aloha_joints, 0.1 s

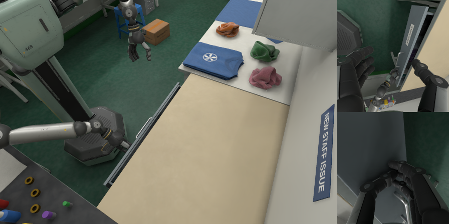R joints 50 35 -94 87 0 -47 -80, 646 -120 681, 74 10 -67, -68 12 -73, 0, tips 0 0 142, 23 1 145, 0 12 148, -23 1 145. L joints 121 71 -119 125 -66 3 -34, 482 296 951, 26 -20 -95, 97 5 25, 79, tips 0 49 145, 23 -47 147, 0 -47 147, -23 -48 147. Torso joints 693. Base. Camera 1054 -358 1592, -32 49 -81, 87 49 -4
[2.107, 1.231, -2.073, 2.183, -1.160, 0.053, -0.602, 0.63, 0.000, 0.049, 0.145, 0.023, -0.047, 0.147, 0.000, -0.047, 0.147, -0.023, -0.048, 0.147, 0.876, 0.605, -1.640, 1.518, 0.002, -0.813, -1.397, 0.00, 0.000, 0.000, 0.142, 0.023, 0.001, 0.145, 0.000, 0.012, 0.148, -0.023, 0.001, 0.145, 0.693, 0.000, 0.000, 0.000]

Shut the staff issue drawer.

[2.105, 1.228, -2.073, 2.180, -1.159, 0.054, -0.602, 0.63, 0.000, 0.050, 0.145, 0.023, -0.048, 0.147, 0.000, -0.048, 0.147, -0.023, -0.048, 0.147, 0.881, 0.590, -1.631, 1.481, -0.002, -0.798, -1.394, 0.00, 0.000, -0.001, 0.142, 0.023, 0.000, 0.145, 0.000, 0.004, 0.146, -0.023, 0.000, 0.145, 0.693, 0.000, 0.000, 0.000]
